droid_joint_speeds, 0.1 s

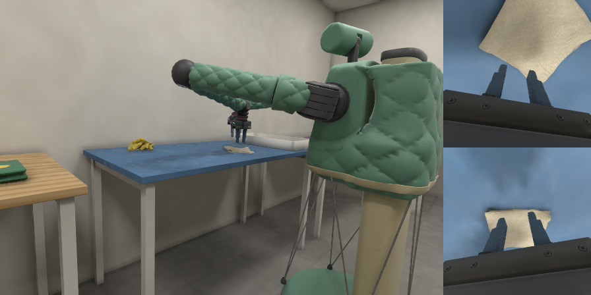R joints 100 36 -103 96 107 -79 -98, 794 -94 887, -13 13 -98, -41 -91 -7, 38. L joints 104 32 -106 118 -87 75 -107, 652 13 874, 4 -2 -100, -19 -98 1, 36. Torso joints 546. Base. Camera -354 1129 1040, 72 -68 -14, -69 -73 4

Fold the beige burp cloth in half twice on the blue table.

[0.01, -0.26, -0.05, -0.08, -0.04, 0.02, 0.27, 0.62, 0.00, 0.11, -0.02, -0.02, -0.07, -0.02, -0.52, 0.64, 0.007, 0.000, 0.000, 0.00]
